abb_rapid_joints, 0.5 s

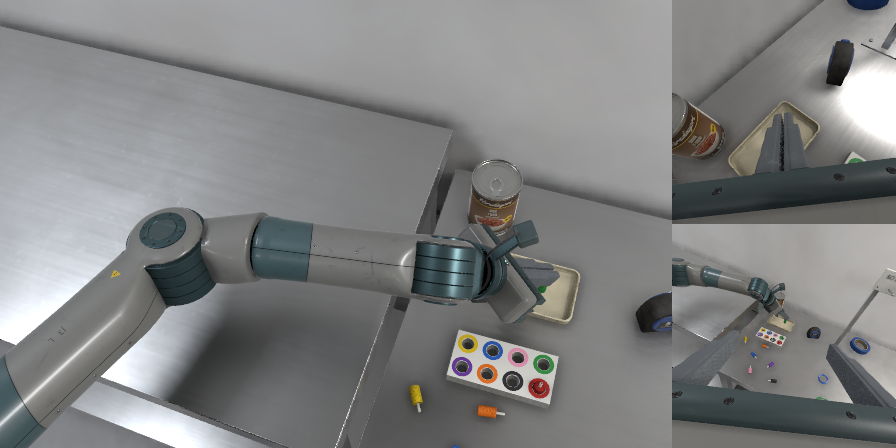R joints 81 37 -26 103 -86 87 -2, 634 -148 428, 43 76 -48, 89 -45 7, 128. L joints 80 34 -76 73 -131 63 47, 907 279 73, 69 4 -72, 5 -100 0, 2. Torso joints 575. Camera 523 -50 987, 14 51 -85, 91 -41 -9
T_ROB_R: MoveAbsJ [81.1,37.4,-25.9,103.2,-86.5,87.5,-2.2], vmax, fine, tool0;
T_ROB_R: g_MoveTo 128.0;
T_ROB_L: MoveAbsJ [80.4,33.9,-76.2,73.4,-130.8,63.2,47.2], vmax, fine, tool0;
T_ROB_L: g_MoveTo 2.2;
Set_torso [575.3];

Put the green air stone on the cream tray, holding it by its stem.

T_ROB_R: MoveAbsJ [81.0,37.5,-25.9,103.3,-86.5,87.4,-2.2], vmax, fine, tool0;
T_ROB_L: MoveAbsJ [79.3,33.6,-77.9,71.3,-131.8,60.5,48.4], vmax, fine, tool0;
T_ROB_L: g_MoveTo 0.4;
